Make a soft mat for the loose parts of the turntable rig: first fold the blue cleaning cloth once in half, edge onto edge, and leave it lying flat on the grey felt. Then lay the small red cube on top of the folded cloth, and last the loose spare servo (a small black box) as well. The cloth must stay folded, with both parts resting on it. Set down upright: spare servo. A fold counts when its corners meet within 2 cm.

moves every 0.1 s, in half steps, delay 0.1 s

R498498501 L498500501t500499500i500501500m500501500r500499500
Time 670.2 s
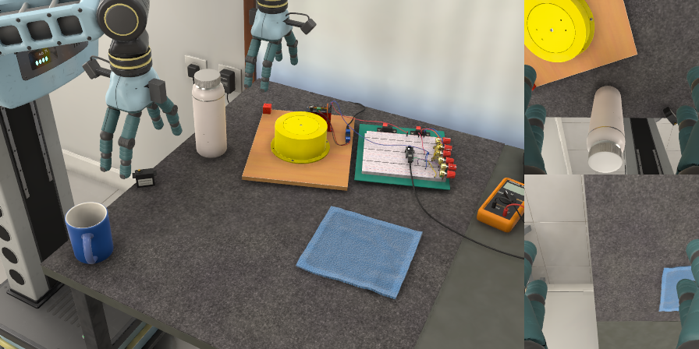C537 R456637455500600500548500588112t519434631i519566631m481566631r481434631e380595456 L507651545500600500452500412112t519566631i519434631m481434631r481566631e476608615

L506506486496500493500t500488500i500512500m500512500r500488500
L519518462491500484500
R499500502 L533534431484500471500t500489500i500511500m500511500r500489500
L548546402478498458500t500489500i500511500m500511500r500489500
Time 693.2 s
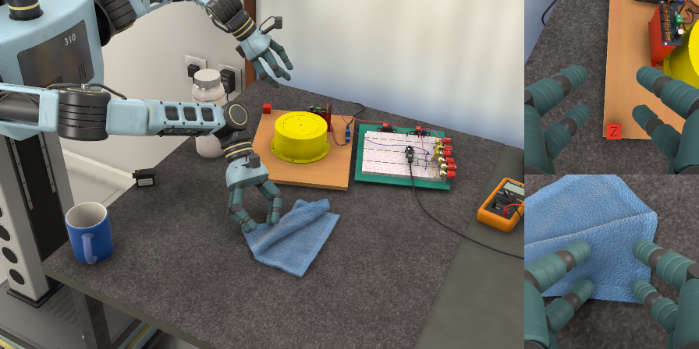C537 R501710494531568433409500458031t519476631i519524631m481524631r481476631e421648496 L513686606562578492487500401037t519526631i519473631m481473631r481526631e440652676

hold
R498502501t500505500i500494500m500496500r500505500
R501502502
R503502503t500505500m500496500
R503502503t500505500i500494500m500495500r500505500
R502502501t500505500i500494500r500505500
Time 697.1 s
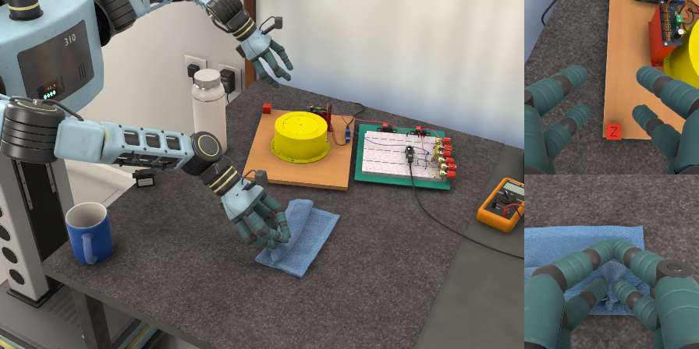C537 R510706478568564465454500411000t519496631i519505633m481507630r481490632e407640469 L513686606562578492487500401037t519526631i519473631m481473631r481526631e440653676

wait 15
Rt500523486i500462472m500469479r500535476
R498496499t500513491i500475482m500479487r500525485
R498494499t500498497i500496494m500496497r500506495
R496488499t500489500i500509498m500507501r500495499
R490468503i500510499m500508501r500494499
R479446508500498500500m500509502r500495500
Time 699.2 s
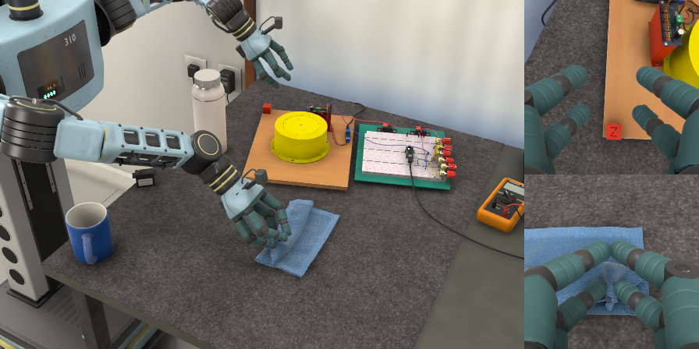C537 R509704478568564465454500411006t519488630i519510631m481512630r481487631e407639468 L513686606562578492487500401037t519526631i519473631m481473631r481526631e440653676

R455452516500494500500m500505501
R432478523500490500500m500501500r500499500
R434516522500488500500
R452540513r500501500e482506480
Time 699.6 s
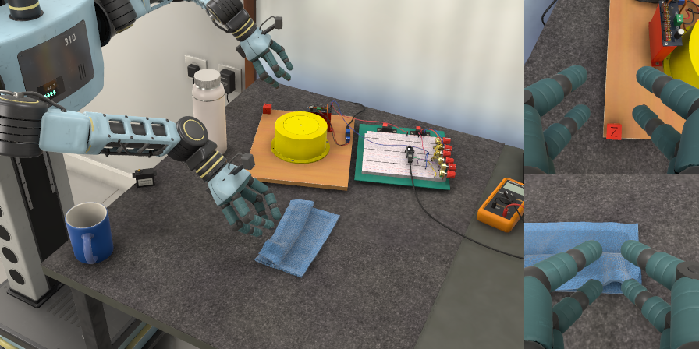C537 R501699481570564468458500409014t519485631i519515631m481516631r481484631e401634463 L513686606562578492487500401037t519526631i519473631m481473631r481526631e440653676

R486550502
R512546492
R533530485
R542514480
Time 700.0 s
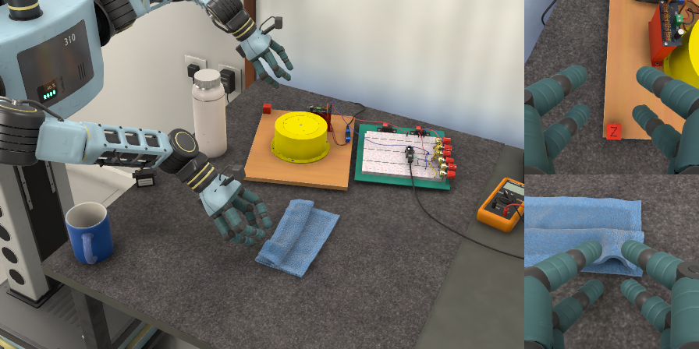C537 R501707481570564469460500408014t519485631i519515631m481516631r481485631e403637463 L513686606562578492487500401037t519526631i519473631m481473631r481526631e440652676

R546502479
R542500480
R529498486
R514498492
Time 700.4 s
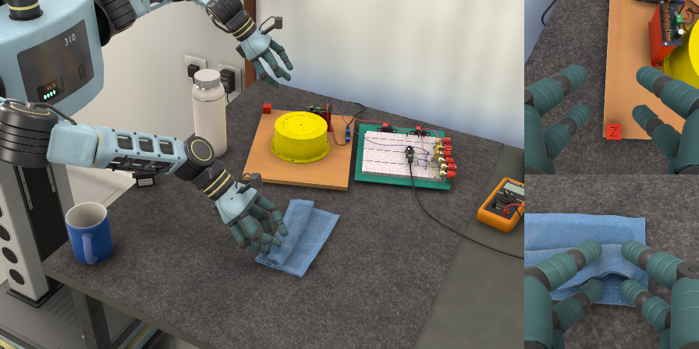C537 R509707477570565469460500408014t519485631i519515631m481516631r481485631e406640467 L513686606562578492487500401037t519526631i519473631m481473631r481526631e440652676

hold
hold
R498498501500498500500
hold
hold
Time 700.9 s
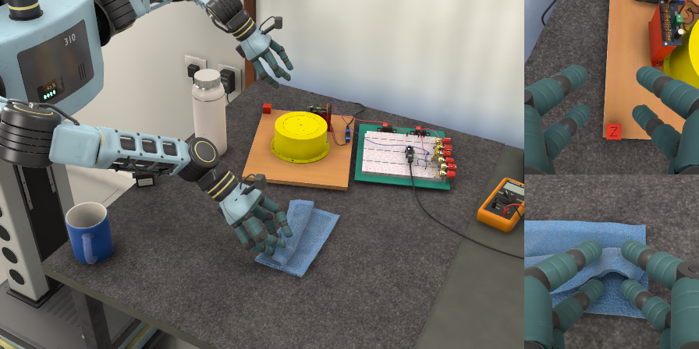C537 R509707477570565469460500408014t519485631i519515631m481516631r481485631e406640467 L513686606562578492487500401037t519526631i519473631m481473631r481526631e440652676

hold
R507496494t500489500i500511500m500511500r500489500
R518492489
R529488484m500509500r500490500
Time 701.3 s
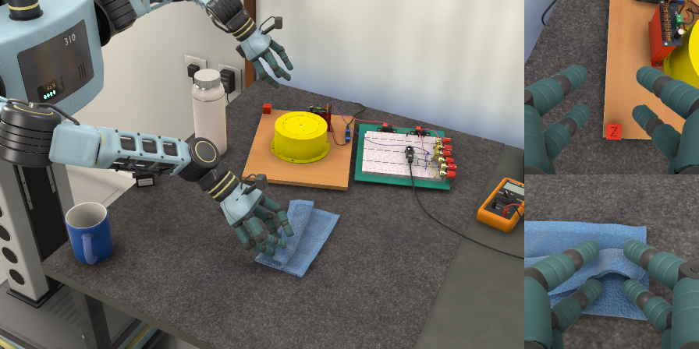C537 R511707476570565470461500408028t519478631i519522631m481522631r481479631e407640467 L513686606562578492487500401037t519526631i519473631m481473631r481526631e440652676

R533486483t500496500
R536486482
R536482482
R529464484
